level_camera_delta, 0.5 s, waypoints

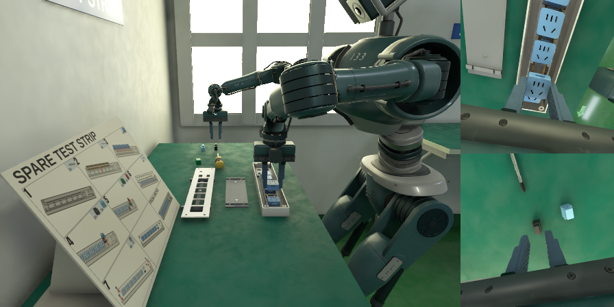R -68 337 1354, 0 100 0, -100 0 -3, 26. L 121 340 801, 0 100 0, 100 0 -1, 33. Base. Camera 402, 0 30 96, 100 0 0

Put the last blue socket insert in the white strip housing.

R500500500 L500513504501499500467 B500500500
